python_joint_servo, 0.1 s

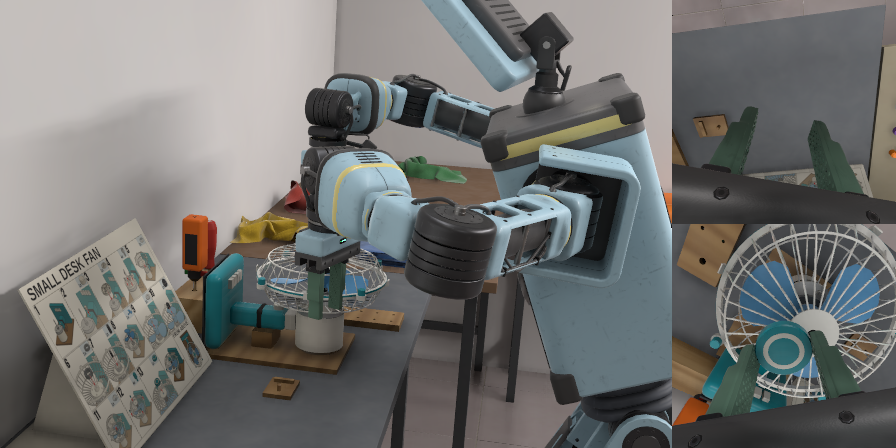R joints 123 26 -92 100 -79 92 28, 470 -87 261, 0 0 -100, -71 71 0, 46. L joints 116 70 -87 126 97 -96 -144, 382 315 231, 0 0 -100, 35 94 0, 46. Torso joints 453. Base. Camera 121 1691 734, 17 -95 -26, -98 -19 5
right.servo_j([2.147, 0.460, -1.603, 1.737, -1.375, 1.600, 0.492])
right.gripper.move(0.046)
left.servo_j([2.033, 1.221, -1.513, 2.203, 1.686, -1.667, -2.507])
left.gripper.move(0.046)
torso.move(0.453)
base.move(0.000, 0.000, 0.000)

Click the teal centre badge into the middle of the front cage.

right.servo_j([2.154, 0.392, -1.589, 1.712, -1.363, 1.604, 0.538])
right.gripper.move(0.035)
left.servo_j([2.034, 1.221, -1.512, 2.203, 1.687, -1.667, -2.505])
